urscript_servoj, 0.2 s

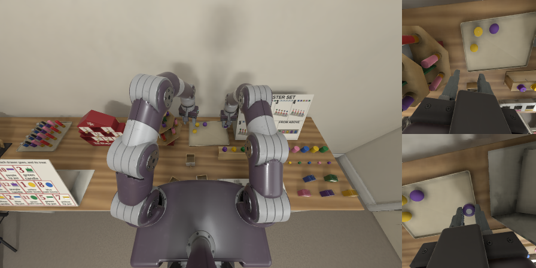R joints -3 52 14 74 0 40 2, 548 -166 72, 0 0 -100, 1 -100 0, 28. L joints -16 35 15 84 0 47 1, 496 64 167, -2 1 -100, -26 -97 0, 43. Torso joints 725. Base. Head 0 57. Camera 14 -1 788, 54 0 -84, 0 -100 0
servoj([-0.0466, 0.9065, 0.2357, 1.2938, 0.0017, 0.7020, 0.0361]) # right
rq_move(180) # right
servoj([-0.2826, 0.6128, 0.2591, 1.4615, -0.0065, 0.8251, 0.0221]) # left
rq_move(138) # left
set_torso([0.725])
set_base([0.000, 0.000, 0.0000])
set_head([-0.0013, 0.9941])

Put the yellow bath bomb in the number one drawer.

servoj([-0.0465, 0.9065, 0.2354, 1.2936, 0.0025, 0.7038, 0.0353]) # right
rq_move(255) # right
servoj([-0.2965, 0.7861, 0.2551, 1.3185, -0.0034, 0.7862, 0.0334]) # left
